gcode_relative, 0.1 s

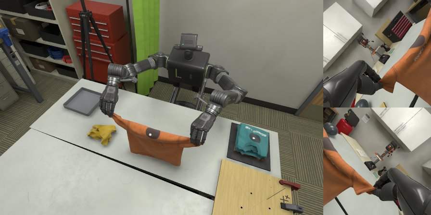R 801 -210 318, 43 0 -90, 85 34 41, 0, tips 15 42 125, 19 54 126, 5 47 126, -13 47 122, -27 49 110. L 800 215 319, 46 0 -89, -81 40 -42, 1, tips 16 -37 126, 20 -53 126, 4 -53 126, -12 -48 122, -27 -49 109. Base. Camera 1289 230 1026, -64 -23 -73, -36 93 2

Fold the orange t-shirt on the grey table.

T1 G91 G1 X-6.4 Y-0.3 Z-5.8 A-0.2 B0.6 C0.0 S0.0
T2 G91 G1 X-7.1 Y0.1 Z-5.9 A-0.4 B0.5 C0.0 S0.0
